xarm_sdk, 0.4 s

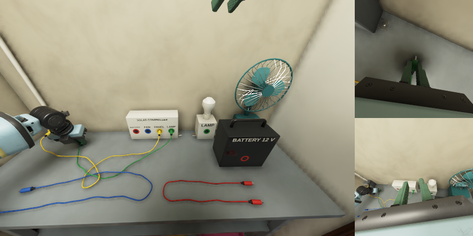R 545 -44 1356, 77 37 -51, 43 -90 0, 28. L 584 539 865, 33 11 -94, 31 -95 1, 13. Base. Camera 215 11 1291, 83 10 -54, 12 -99 0
right.set_servo_cartesian([545.2, -43.7, 1355.8, 179.7, -59.0, 25.7])
right.set_gripper_position(215)
left.set_servo_cartesian([584.3, 539.2, 864.8, 179.7, -20.5, 18.5])
left.set_gripper_position(98)
base.move(0.0, 0.0, 0.0)

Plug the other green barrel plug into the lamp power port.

right.set_servo_cartesian([546.0, -44.0, 1355.9, 179.7, -59.0, 25.7])
left.set_servo_cartesian([580.9, 535.5, 876.8, 179.5, -20.3, 18.4])
left.set_gripper_position(0)
base.move(0.2, -0.1, 0.0)
